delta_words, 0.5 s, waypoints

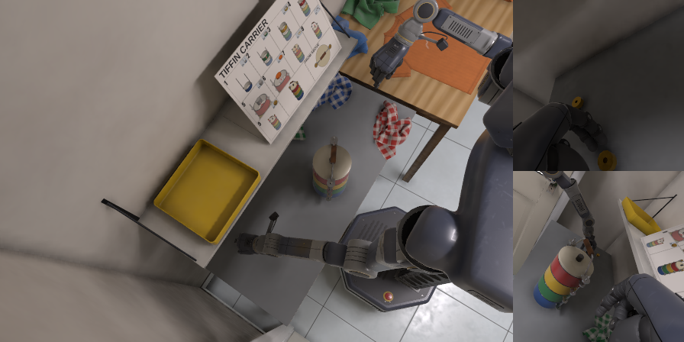R 267 1111 697, -10 99 -9, -75 -14 -65, 24, tips 15 20 124, 15 74 125, 6 44 74, -10 40 66, -22 39 60. L -211 1461 240, 0 100 0, 97 0 -24, 34, tips 15 -23 124, 24 -71 125, 6 -72 125, -10 -40 66, -21 -39 59. Base. Camera 1484, -12 93 34, 99 13 0

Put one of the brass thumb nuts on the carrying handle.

R right 0 open 1t500501500i500499500m500500500r500500500l500500500 L right 1 down 7 tipaway 0 close 2t500498500i500503500m500502500r500500501l500500501 B500500500
